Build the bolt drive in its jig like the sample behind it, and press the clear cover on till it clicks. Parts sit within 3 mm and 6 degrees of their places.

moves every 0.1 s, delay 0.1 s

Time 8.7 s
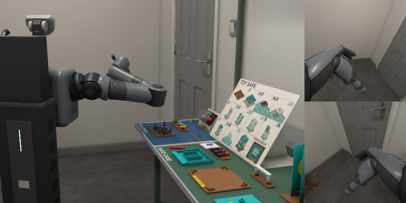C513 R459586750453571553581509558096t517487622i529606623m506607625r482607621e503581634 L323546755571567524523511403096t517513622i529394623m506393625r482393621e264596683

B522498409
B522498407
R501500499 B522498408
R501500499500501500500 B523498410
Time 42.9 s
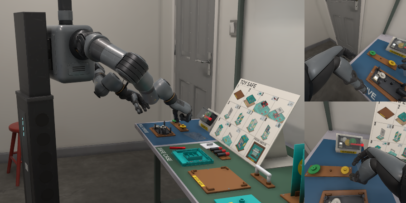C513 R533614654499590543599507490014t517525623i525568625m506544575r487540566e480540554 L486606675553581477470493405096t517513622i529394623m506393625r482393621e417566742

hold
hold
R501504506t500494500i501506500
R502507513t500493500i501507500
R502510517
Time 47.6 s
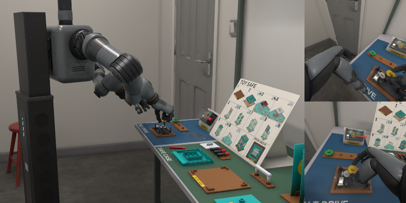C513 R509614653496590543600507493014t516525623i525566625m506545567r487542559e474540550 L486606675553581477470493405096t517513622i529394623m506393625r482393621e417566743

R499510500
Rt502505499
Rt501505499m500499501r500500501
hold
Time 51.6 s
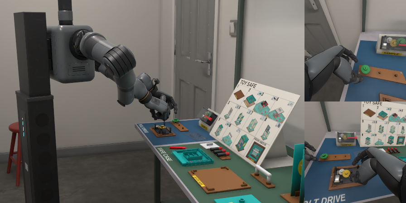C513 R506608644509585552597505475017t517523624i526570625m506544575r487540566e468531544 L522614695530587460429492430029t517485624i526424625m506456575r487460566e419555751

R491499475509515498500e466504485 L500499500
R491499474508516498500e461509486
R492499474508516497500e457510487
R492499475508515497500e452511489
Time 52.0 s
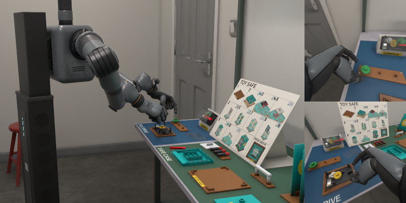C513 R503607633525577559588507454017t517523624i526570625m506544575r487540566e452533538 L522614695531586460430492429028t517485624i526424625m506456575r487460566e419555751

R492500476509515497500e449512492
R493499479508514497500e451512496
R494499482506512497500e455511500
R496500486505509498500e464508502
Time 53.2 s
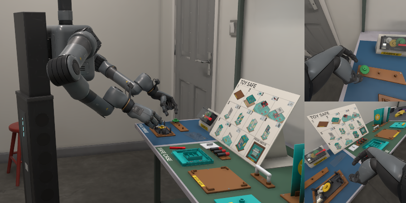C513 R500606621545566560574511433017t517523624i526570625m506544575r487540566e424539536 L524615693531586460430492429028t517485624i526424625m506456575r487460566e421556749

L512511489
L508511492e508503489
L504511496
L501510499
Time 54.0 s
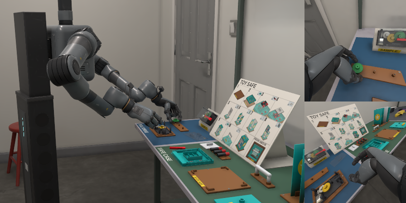C513 R500606621544566560574511433017t517523624i526570625m506544575r487540566e424539536 L527623690531586460430492429028t517485624i526424625m506456575r487460566e424559743

hold
Lt500495500i500506500
hold
Lt500495500i500506500
Lt499495500i499506500
Lt499495500i499506500
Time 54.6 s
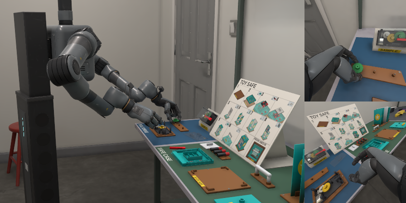C513 R500606621544566560574511433017t517523624i526570625m506544575r487540566e424539536 L527623690531586460430492429021t517480624i526430625m506456575r487460566e424559743

Lt500495500i500502500
L500501500501501500500t501497499i500505499m500500499
Lt501493498i499509497m500500498r500500499
L500500500500500500500t501490497i499513496m500500497r500500497
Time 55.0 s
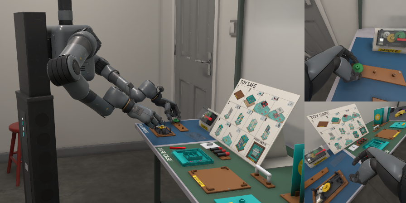C513 R500606621545566560574511433017t517523624i526570625m506544575r487540566e424539536 L527623690530587461429493430018t517478624i525431626m506456575r487460566e424559743

Lt501489498m500500497
L499500500m500500497r500500497
Lm500500497r500500497
L499498500m500500497
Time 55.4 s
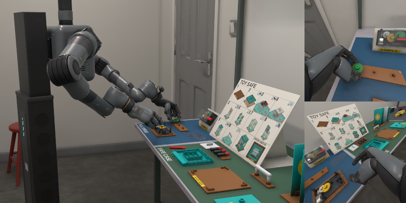C513 R500606621544566560574511433017t517523624i526570625m506544575r487540566e424539536 L528623690531587461429493430016t516477623i525432625m506456571r487460563e424559743

L499496500m500500497r500500497
L500493500
L500490500m500500497r500499497
L500488500
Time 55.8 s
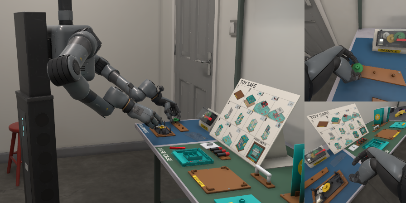C513 R500606621544566560574511433017t517523624i526570625m506544575r487540566e424539536 L527621690531587461429493430016t516477623i525433625m506456568r487460560e424558744

L500488500
L500491501t503490498m500500497r500499498e502494504
L500495500
hold
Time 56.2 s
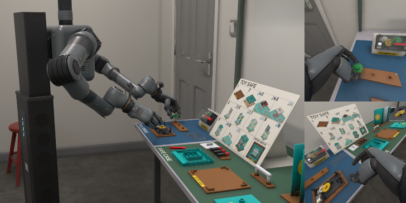C513 R500606621544566560574511433017t517523624i526570625m506544575r487540566e424539536 L527617690531587461429493430016t516477624i525433625m506456565r487458557e424556745

hold
L500500500
L499498497
L496494491500501500500
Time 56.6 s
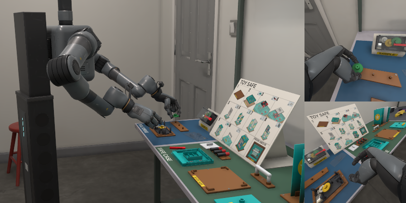C513 R500606621544566560574511433017t517523624i526570625m506544575r487540566e424539536 L527617690531587461429493430016t516477624i525433625m506456564r487458556e424556745

L493489482
L490485474500502500500
L486486465500503501500e507498493
L483489458500503501500e510500488
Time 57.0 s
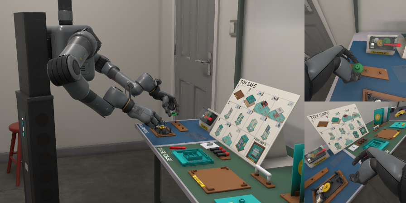C513 R500606621545566560574511433017t517523624i526570625m506544575r487540566e424539536 L523611679529587460427492432016t516477624i525433625m506456564r487458556e426556743

L482495452500503501500e511504482
L482501451500503501500e510508478
L483505455500503501500e508509477
L485508462500502501500e506509479
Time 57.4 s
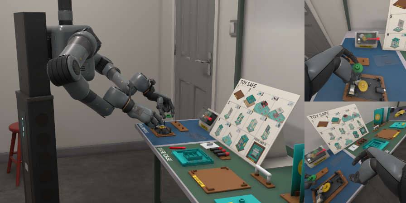C513 R500606621545566560574511433017t517523624i526570625m506544575r487540566e424539536 L515611658526587458424491435016t516477624i525433625m506456564r487458556e430559735

L489511473e504507483
L493514485500501500500
L497512494
L499506499
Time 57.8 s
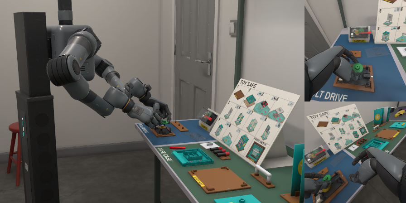C513 R500606621544566560574511433017t517523624i526570625m506544575r487540566e424539536 L512616650525587458424491436016t516477624i525433625m506456564r487458556e431561729

L500501500
hold
hold
L500502500
L500505501
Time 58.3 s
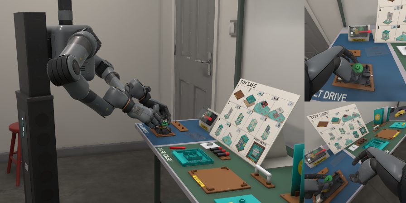C513 R500606621544566560574511433017t517523624i526570625m506544575r487540566e424539536 L512617650525587458424491436016t516477624i525433625m506456564r487458556e431562729

L500506500
L500505500t504490498m500499500r500499500
L500505500
L500506500
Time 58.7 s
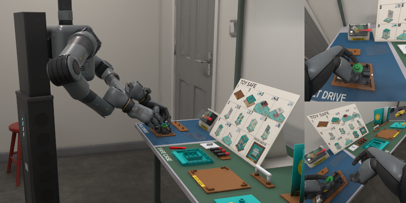C513 R500606621544566560574511433017t517523624i526570625m506544575r487540566e424539536 L512619650525587458424491436017t517477624i525433625m506455563r486457556e430563728

L500506500
L500505500
L500503500
hold
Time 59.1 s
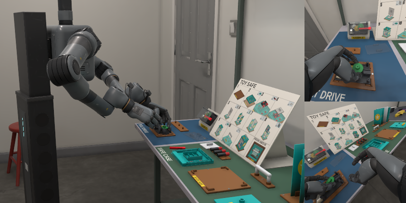C513 R500606621544566560574511433017t517523624i526570625m506544575r487540566e424539536 L512621650525587458424491436017t518477624i525433625m506455563r486457556e430563728

hold
Lt501489498
Rt500497501i501505501
Rt500486502i502517502
Rt500474500i503528500
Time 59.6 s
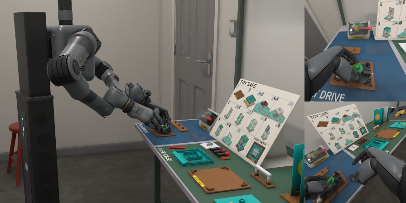C513 R500606621544566560574511433025t517519625i526576627m506544575r487540566e424539536 L512621650525587458424491436017t517477624i525433625m506455563r486457556e430563728

Rt500470497i503529497
Rt500477496i502520496
hold
Rt500495499
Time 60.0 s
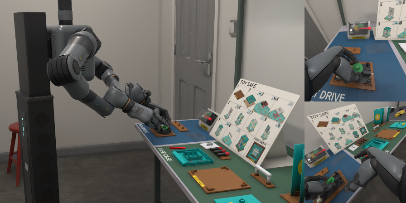C513 R500606621544566560574511433069t517489622i529605624m506544575r487540566e424539536 L512621650525587458424491436017t517477624i525433625m506455563r486457556e430563728

hold
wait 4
R502500498499498501500t500512502i499489502e501495498 Lt501495499i499506499
R504499496499495503500t500517500i498483500e500489497 Lt500501500i500501500
R507498494498491505500t500517496i498484498e499483496 Li500499500
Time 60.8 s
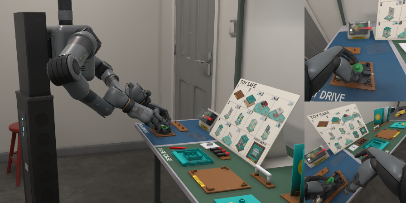C513 R501606620542567560575511435062t517493623i528600625m506544575r487540566e424537536 L512621650525587458424491436018t517478623i525432625m506455563r486457556e430564728

R509497492497489506500t500513491i499488492e500480496 Lt500501500i500498500
R510497491496487507500t500513486i499489486e492486498 L500497500t500502500i500498500
R510498490496486508500t500512489i499489488e475502503 L500493500i500498500
R511497489496486508500t500511493i499490492e476509505 L499489500
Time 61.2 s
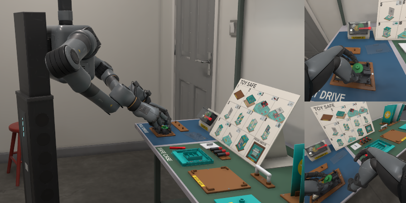C513 R504606618527573563583515446036t517510615i527582617m506544575r487540566e423531535 L512621650525587458424491436020t516479624i526430625m506455563r486457556e430563728

R511496489495485508500t500509497i499490497e492504502 L499486500t501500500i500498500m500501504r500501503
R511498489495484509500i499494499e508496498 L499481503t500499500m500501507r500501505
R511499490495483509500i499495500e517489495 L499477506499500500500t500499500m500502507r500501505
R511499490495483509500t500501500i499496500e525485495 L495480517499498499500m500500506r500501505e495493519
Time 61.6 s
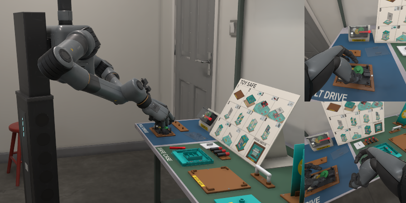C513 R508605612500579561591525468017t517523607i526569609m506544575r487540566e421531535 L511613651525587458424491436022t517480624i526428625m506456568r487458560e430561731

R511500490495484509500e530483495 L489488530498495497500m500500505r500501505e486497527
R511500491495484509500t500502500e532484497 L485493540497494497500r500501504e477500533
R510500492495484509500e530490499 L484495544497494497500r500501503e472500534
R510502491494484507500i500497499m500500499e526497501 L485496541498494497500e472499530
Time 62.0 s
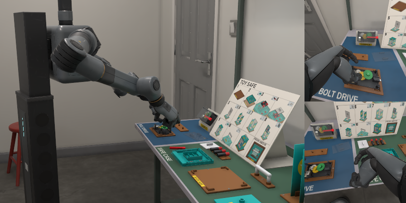C513 R512605608476582553593535489013t517525608i526566609m506544575r487540566e434525534 L507608665531585457428492431021t517480624i526428625m506457574r487459565e422560744

R510503490493485505500t500499500i500499500m500500501e522503502 L487497534498495497500e475498524
R510503490491485502500t500500499m500500501e516509503 L490498526498496498500e480498518
R510503490490484499500t500501500i500501500e511515503 L493499519499497499500e486498512
R509505490490484497500i500501500e509518504 L496500511
